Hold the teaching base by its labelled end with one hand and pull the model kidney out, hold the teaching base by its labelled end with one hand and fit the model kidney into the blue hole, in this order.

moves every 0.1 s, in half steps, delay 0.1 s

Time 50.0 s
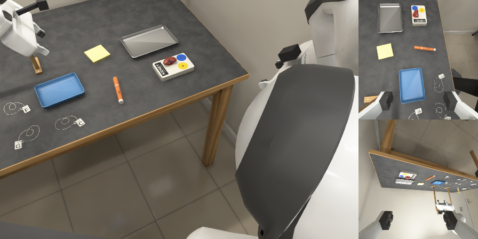C554 R560630377441569542440497420080e537541263 L405640416554582517539493408080e361544305

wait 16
L500502500e509500498
R498500502500500500470 L502502500500500500460e515500499
R487506516499494496500 L516506501502496498460e533502497
R471512533500486490500 L536510501505492497460e554506495
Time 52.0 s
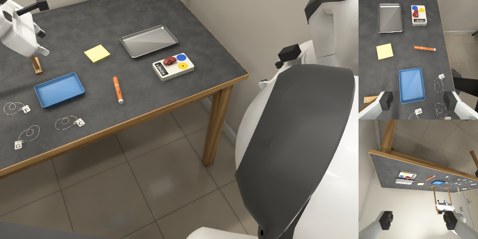C554 R560630377441569542440497420080e537541263 L405640416554582517539493408080e361544305

R455522552499480485500 L567516503509488494460
R444528562500476482500 L593518505514482491460
R441530570500472480500 L607520506516480491466
R438530571500472480500 L593526503512484492500
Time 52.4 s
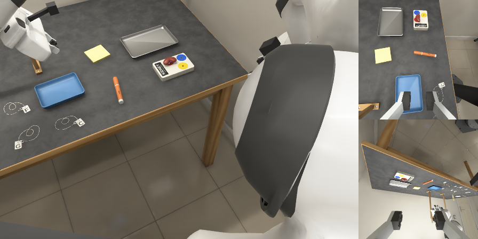C554 R551634388444576533452502412050e538542273 L416644417556579525546495411013e374546305

R436528573500474480500 L574530509510484492500
R439530569500472480500 L578530508510484492500e576534499
R443532570500472480500 L582532507510484492500e578540498
R437532571500474480500 L577532512510484492500e571544500
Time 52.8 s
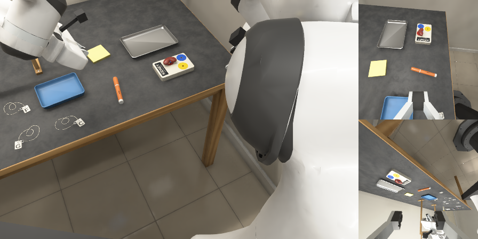C554 R538640404450584520474507404050e539547288 L435650418557573538557499418000e392552303

R437532571502474480500 L577532514510486490500e569548502
R443534570502472480500 L575534513510486490500e567552500
R511494488499504504500 L486494497498502502510e488490500
R535480456500518512500 L455478491494508507505
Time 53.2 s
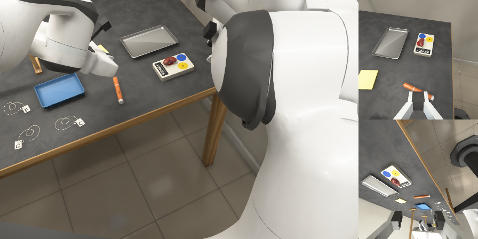C554 R525647419460591510497509400050e537555304 L452657420556566550566500425000e407563303

hold
R489510506 L512512500498504500500
L493500503500500500500
R498492502 L500498498
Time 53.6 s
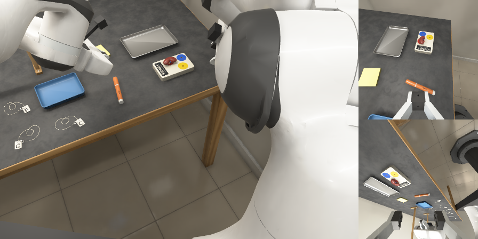C554 R529646414456589512488508401050e538552299 L446655420556569546564500423010e402559303

R486510520499494496500 L519508506500498498500
R470516535500486492500 L541512510503496495500
R452520555501478486500 L560520514507496493500
R443530570500474482500 L573526521510494492500
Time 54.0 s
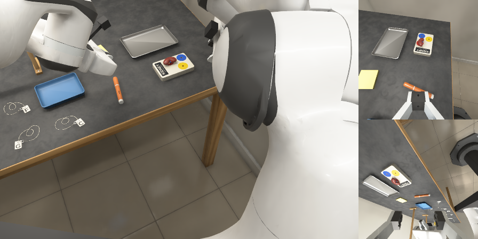C554 R526646418458590511494509401050e538554303 L451656420557567548565500424000e405561304

R436534575500474482500 L579532524510494490500e560564506
R438536573500474482500 L576534528510492490500e558570508
R438540573500472482500 L574538529510492490500e553574513
R440548572502472482500 L569542532510494490500e548578516
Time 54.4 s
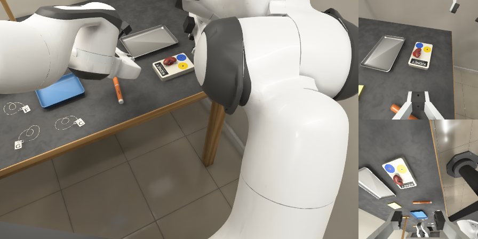C554 R513653434470595502515507401050e533566319 L467662426558560555568500427000e418575306

R443556568502472482500 L564548536510494490500e543584519
R448560563502474482500 L560550537510494490500e536588522
R459566549501476484500 L548548534508494491500e526584522
R473562533500480488500 L537540530508494491500
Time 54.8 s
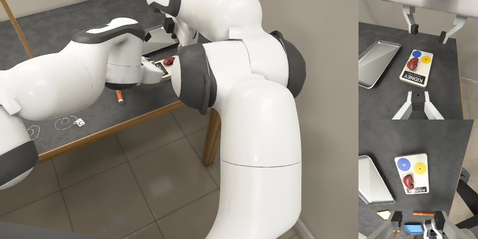C554 R500664449484599497537503407050e525589334 L482673433559552562572500431000e427593310

R486550520502488492500 L526530524
R492540509 L517524518
R497520504 L506508509
hold
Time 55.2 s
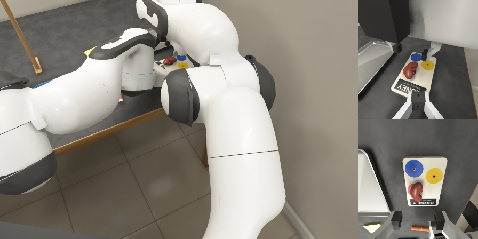C554 R496675453491599495547500412050e521606339 L488680438559548565574499433000e429605315

R502500500500500500500 L498498502
hold
hold
hold
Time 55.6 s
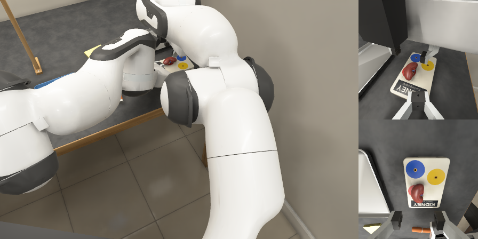C554 R496676454491599496547501412050e521607339 L488681439559547565574499433000e429606315

Le511520484
Le519538467
Le522546464
Le518550463
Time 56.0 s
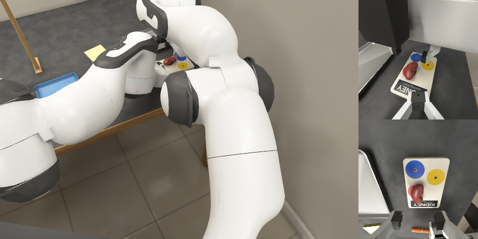C554 R496677454491599496547501411050e521607339 L488681439559548565574499433000e431610311

Le515556464
Le513554468
hold
L502500500
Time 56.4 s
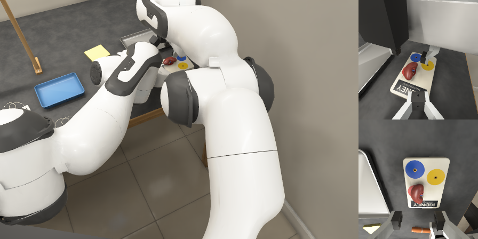C554 R496677454491599496547501411050e521607339 L488681439559548565574499433000e434620304

L502498500502500498500
hold
L500500500
R498504500 L502506502
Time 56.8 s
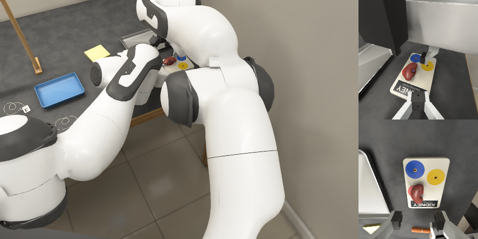C554 R496677454491599496547501411050e521607339 L488680439560547565574499433000e435621304

R496514501 L504518511e494508519
R500500500 L500500500e500500500
hold
hold
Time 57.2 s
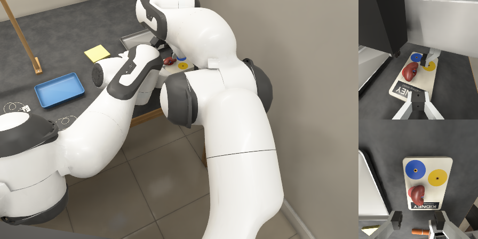C554 R496678454491599495547500412050e521607339 L489683440560547565574499433000e434622305

hold
hold
hold
R500504500 L502504502
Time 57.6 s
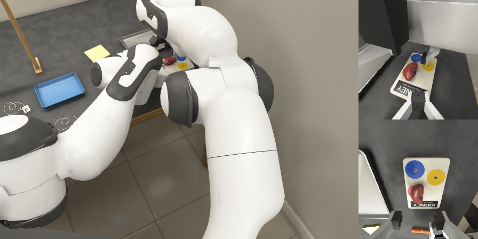C554 R496677454491599496547501411050e521607339 L489681439560547565574499433000e434622304

R498512500 L503510505e497498514
R498520502 L505516507e494498519
R498522502 L504518509e494502521
R498524502500498500500 L507522507e494506521
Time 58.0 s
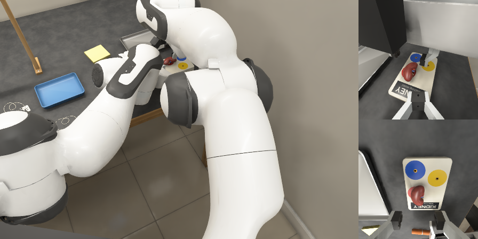C554 R496678454491599496547501411050e521608339 L489682440560547565574499433000e434622306

R498524502 L506520509e493506523
R496526499 L507516507e494504521
R498524502 L503512507e494502517
R498522502 L502508502e496502509
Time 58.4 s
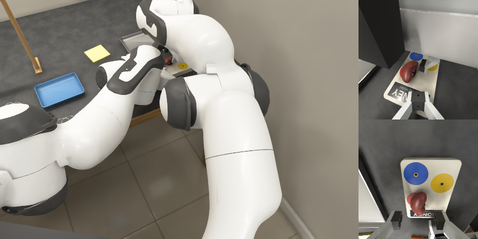C554 R495684454491599496547500412050e521612340 L491687442560547565574500433000e432623311

R500518502 L500506502e499502504
R500512500 L502504498
R500510500 L500506500
R500506500 L500508500
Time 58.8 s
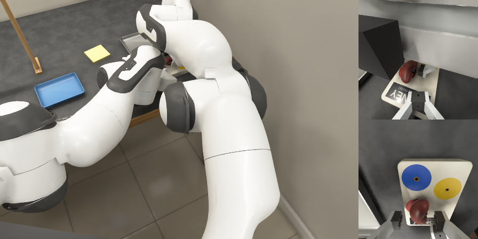C554 R495688454491599496547501412050e520615340 L491689442560547565574499433000e432624312

R500504500 L500508500e496498507
Le496494507
hold
hold
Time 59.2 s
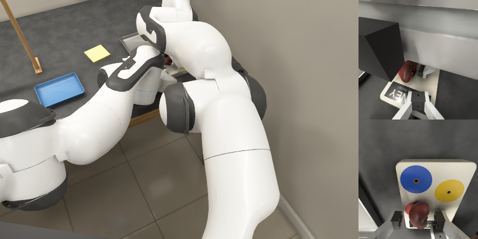C554 R495690454491599496547501412050e520616340 L491690442560547565574499433000e432623313

R500500500500498500460
R500500500500498500460
R500500500500500500460
R500500500500502500460
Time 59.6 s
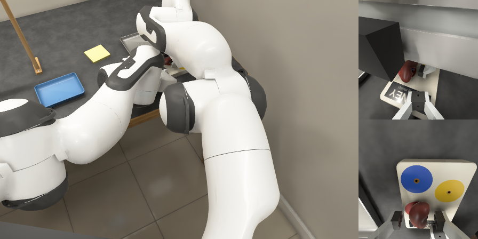C554 R495689454491599496548501412046e520616340 L491690442560547565574499433000e432623313

R500500500500500500472
hold
hold
hold
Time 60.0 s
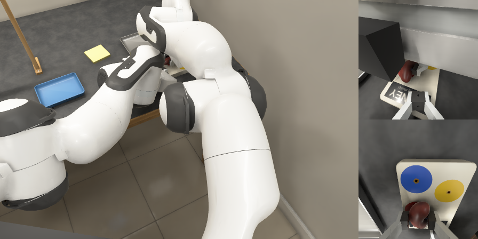C554 R495689454491599496548501412027e520616340 L491690442560547565574499433000e432623313

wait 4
R501500494 L501504494
R502500488 L503504486
R504500482 L504504480
R504500478 L502504480
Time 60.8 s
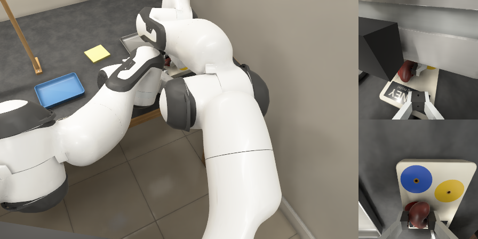C554 R495689453491599496548501412027e521612340 L491690441560547565574500433000e432623312

R507500477 L502504478
R504500480 L504504480
R502500488 L502504488
R501500494 L501506494
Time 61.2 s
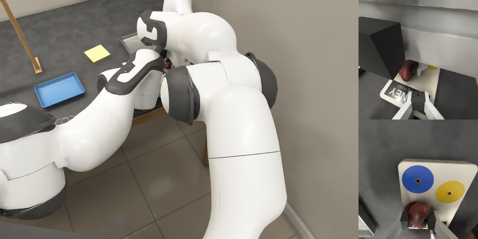C554 R496690448491599496548501412027e521603338 L492690436560547565574500433000e433621309

L502508498
L502512500
L502512500500500502500
hold
hold
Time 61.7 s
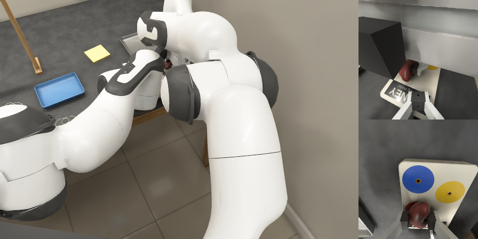C554 R496690448491599496548501412027e522602338 L492690436559547566574500433000e433621308

hold
R500498500 L498518500
R500494500 L498524500
R500490500
R500486500
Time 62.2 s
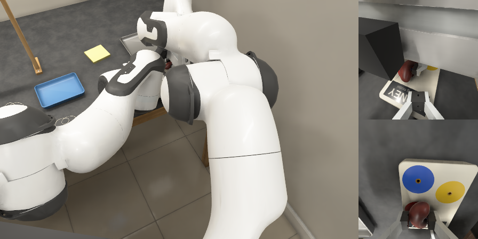C554 R496690448491599496548501412027e522602338 L492690436560546566574500433000e433621308

R500484500
R500484500
hold
hold
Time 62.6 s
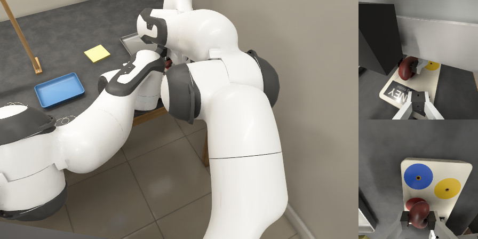C554 R496687448491599496548501412027e522601337 L492690436560546566574500433000e433621308

hold
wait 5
R500496502
R500488502
R502482502
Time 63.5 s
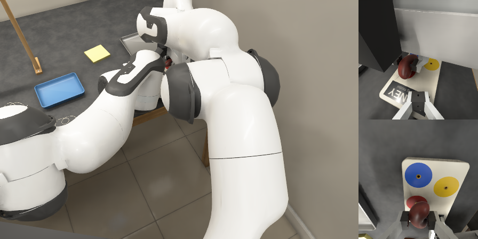C554 R496686448491599496548501412027e522600337 L492690436560546566574500433000e433621308

R505480503
R517486508 L498522500
R528492514 L498520500
R537498518 L498516500
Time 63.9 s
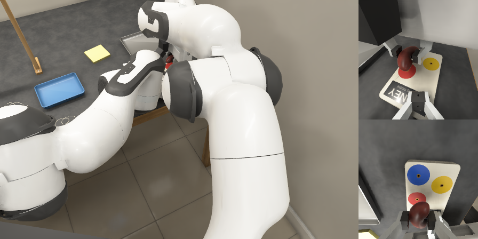C554 R499682449491599496548501412027e522599337 L492690436560546566574500433000e433621308

R541502521 L498514500
R539506520
R530510514
R518512510
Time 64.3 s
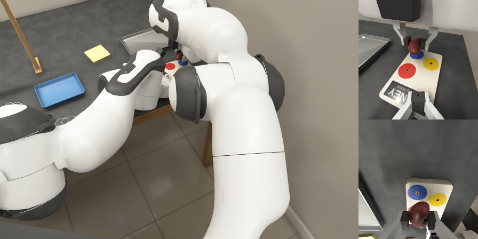C554 R507683453491599495548501412027e525604339 L492690436560546566574500433000e433621308

R509510506
hold
hold
R500500500
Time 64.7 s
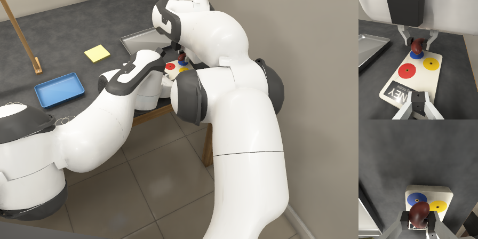C554 R509684454491599496548501412027e526607340 L492690436560546566574500433000e433621308

hold
hold
R500504500
R500508500
R500510500
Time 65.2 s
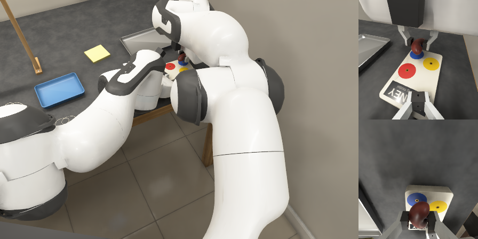C554 R509685454491599496548501412027e526607339 L492690436560546566574500433000e433621308

R500508500
R500506500
R500508500
hold
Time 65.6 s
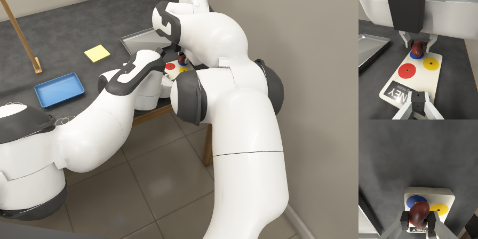C554 R509686454491599496548501412027e526608340 L492690436560546566574500433000e433621308

R500504500
hold
hold
R500508500
R500512500
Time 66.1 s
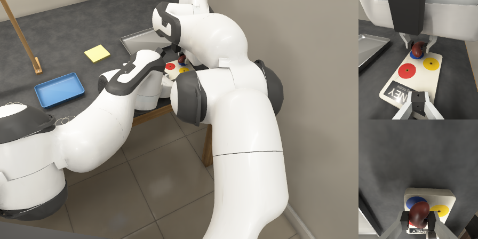C554 R509687454491599496548501412027e526608340 L492690436560546566574500433000e433621308

R500516500
R500516500
R500514500
R500516500
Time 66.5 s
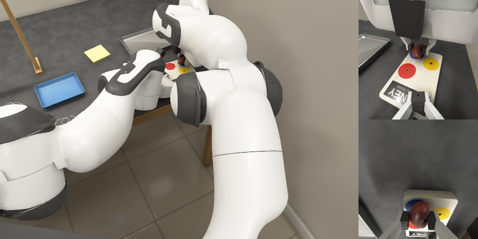C554 R509688454491599496548501412027e526609340 L492690436560546566574500433000e433621308

R500518500
R500520500
hold
hold
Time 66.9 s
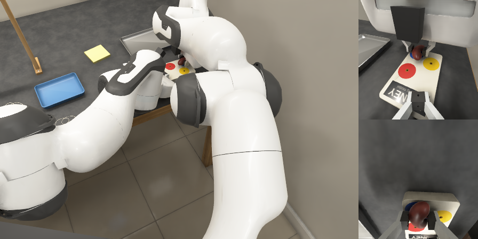C554 R509690454491599496548501412027e526610340 L492690436560546566574500433000e433621308

R500506500
R500498500
L498516500
hold
hold
R500496500500500500527
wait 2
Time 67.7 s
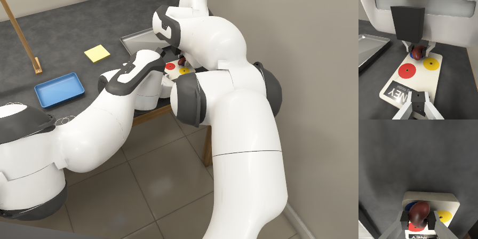C554 R509690454491599496548501412027e526610340 L492690436560546566574500433000e433621308

hold
R500500500
hold
hold
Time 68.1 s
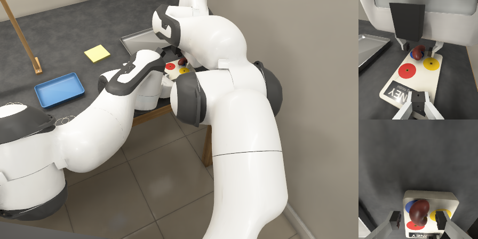C554 R509689454491599496548501412054e526609340 L492690436560546566574500433000e433621308

hold
hold
R500492500 L498504500498500502540
R500484500 L496492499498500502540e501494494
R500470502 L495480497500502500540
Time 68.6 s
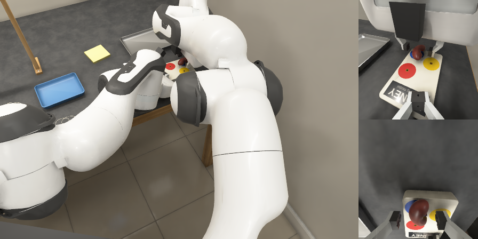C554 R509688454491599496548501412054e526609340 L492689436559547565574500433000e433620308

R502458500 L493466493500504500540
R505438497 L482452488500504500528
R509426487 L473442480500506500500
R519424477 L464440476500508500500e497436463
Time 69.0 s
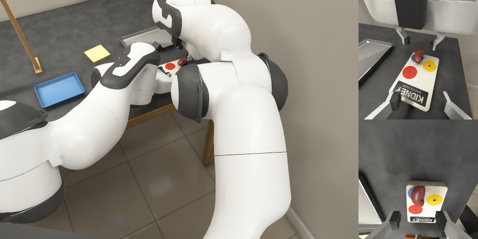C554 R509679454491599496548501412054e526603339 L490683434561547564572500431054e434614305

R527432467 L458446475500508500500e495440462
R532446464 L460456476500506500500e492446470
R530460465 L465464481498504500500e490454478
R526474471 L472474486498504502500
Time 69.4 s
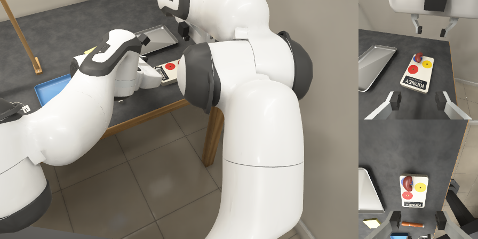C554 R514664447491600496548501412054e529586332 L481671429565546561568500427054e433601297

R519482479 L482482490
R508492489 L491490494500502500500
hold
hold
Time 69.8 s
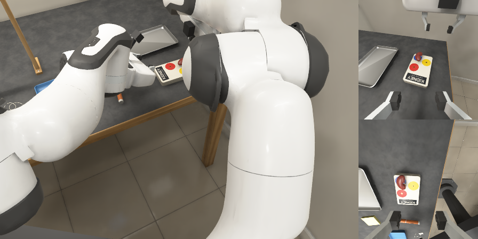C554 R518660442491599496548501412054e531579328 L477666426566547558566500425054e431595294

hold
R500500500
hold
R500498500
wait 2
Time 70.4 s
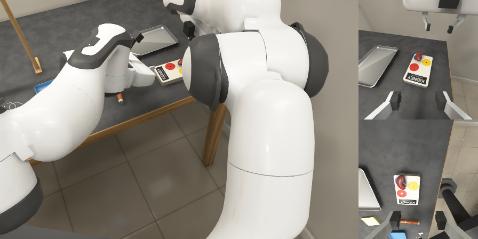C554 R518660442491599496548501412054e531579328 L477667426566547559566500425054e431595294

hold
hold
hold
hold
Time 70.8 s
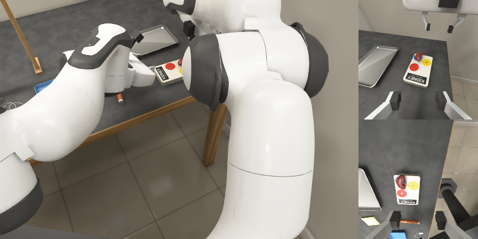C554 R518660442491599496548501412054e531579328 L477667426566547559566500425054e431595294

hold
hold
hold
hold
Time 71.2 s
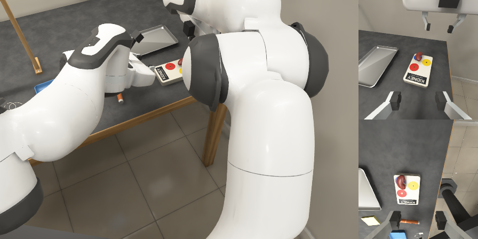C554 R518660442491599496548501412054e531579328 L477667426566547559566500425054e431595294

done
